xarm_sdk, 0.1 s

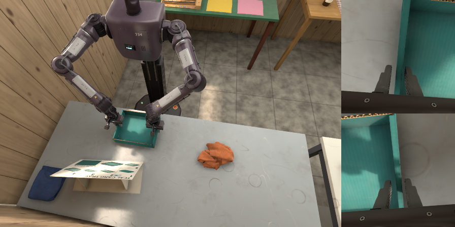R 451 -126 58, 0 0 -100, 0 -100 0, 24. L 449 143 52, 1 1 -100, 0 -100 -1, 23. Base. Camera 924 356 1231, -46 -10 -88, -17 99 -3
right.set_servo_cartesian([450.6, -126.2, 57.7, 179.9, 0.3, 0.0])
right.set_gripper_position(187)
left.set_servo_cartesian([448.6, 143.4, 51.6, -179.7, -0.5, 0.0])
left.set_gripper_position(181)
base.move(0.0, 0.0, 0.0)

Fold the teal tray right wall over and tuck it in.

right.set_servo_cartesian([450.6, -126.7, 74.9, 179.9, 0.3, -0.2])
left.set_servo_cartesian([448.4, 143.1, 71.5, -179.6, -0.2, 0.0])
base.move(-0.1, 0.0, 0.0)
